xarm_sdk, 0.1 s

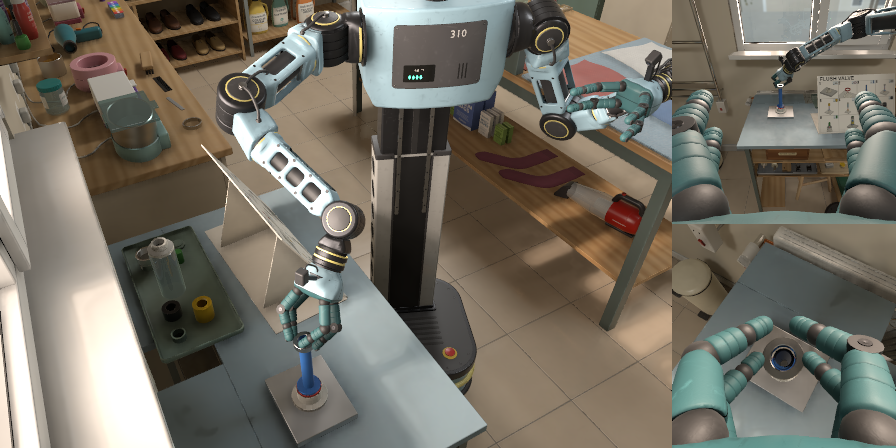R 622 -329 210, 55 -41 -73, -59 -81 1, 12, tips 19 -16 128, 19 12 128, -19 24 131, -19 -26 131. L 331 272 450, 40 -92 -7, -92 -40 -2, 112, tips 19 66 131, 19 -66 131, -19 -66 131, -19 66 131. Base. Camera 1267 -291 1015, -76 4 -65, 8 100 -3
right.set_servo_cartesian([621.5, -328.8, 210.0, 179.6, -43.3, -36.0])
right.set_gripper_position(93)
right.move_thumb(18.6, -16.4, 128.5)
right.move_index(18.6, 12.1, 127.8)
right.move_middle(-18.6, 24.2, 130.7)
right.move_ring(-18.6, -25.7, 130.7)
left.set_servo_cartesian([331.2, 272.5, 449.7, -166.6, -85.8, -80.0])
left.set_gripper_position(850)
left.move_thumb(18.6, 66.1, 131.0)
left.move_index(18.6, -66.2, 131.0)
left.move_middle(-18.6, -66.2, 131.0)
left.move_ring(-18.6, 66.2, 131.0)
base.move(0.0, 0.0, 0.0)

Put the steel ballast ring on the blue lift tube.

right.set_servo_cartesian([621.3, -328.6, 191.9, 179.6, -43.3, -36.0])
right.set_gripper_position(92)
right.move_thumb(18.6, -17.0, 128.6)
right.move_index(18.6, 12.6, 127.9)
right.move_middle(-18.6, 13.0, 127.9)
right.move_ring(-18.6, -13.9, 128.0)
left.set_servo_cartesian([331.3, 272.3, 449.7, -165.4, -85.8, -81.2])
